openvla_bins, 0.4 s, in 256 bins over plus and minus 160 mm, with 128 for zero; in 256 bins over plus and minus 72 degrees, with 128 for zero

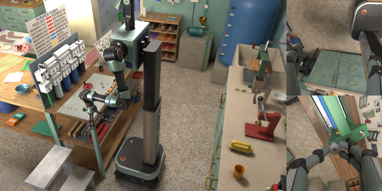R -173 -559 2415, 1 78 62, -78 -39 49, 18, tips 0 -18 145, 12 16 147, -12 17 147. L -347 203 1706, 29 89 35, 38 -45 81, 126, tips 0 75 145, 12 -74 147, -12 -74 147. Base. Camera 1293, -1 -78 -62

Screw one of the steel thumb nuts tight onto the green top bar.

127 128 128 129 196 182 30 128 129 128 128 128 128 128 128 128 128 128 128 128 128 128 255 128 128 128 128 128 128 128 128 128 128 128 128
